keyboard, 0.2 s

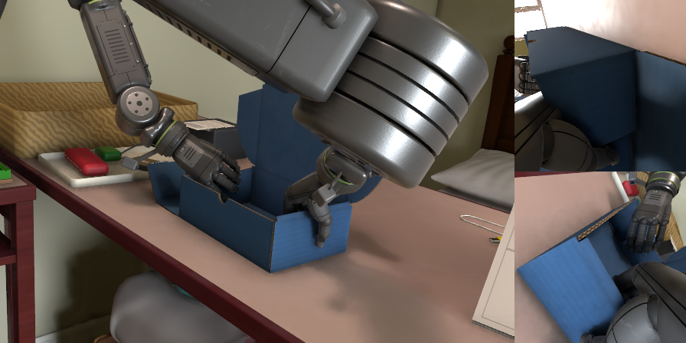R 104 290 720, 21 95 21, -69 0 72, 23, tips 13 23 103, 18 60 105, 3 58 105, -11 55 102, -23 57 92. L -24 290 894, 63 59 51, -56 -11 82, 0, tips 16 -35 105, 24 -45 105, 4 -43 104, -10 -41 102, -23 -41 92. Base. Camera 1124, 3 27 96, 100 -10 0

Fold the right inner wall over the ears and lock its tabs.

R> x16 thumb 1 3 -1 index -1 -1 0
